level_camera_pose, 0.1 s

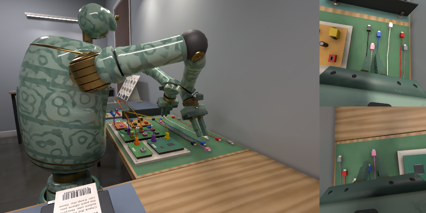R 178 260 737, 29 84 -46, -84 0 -54, 25. L 27 256 1055, -19 82 54, 94 0 33, 11. Base. Camera 1121, 0 20 98, 100 -1 0
R545565434529584454416500446025 L507564514481582554594500533011 B500500500

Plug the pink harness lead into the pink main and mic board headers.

R545568433528579445411500455025 L506568516475578557591499541011
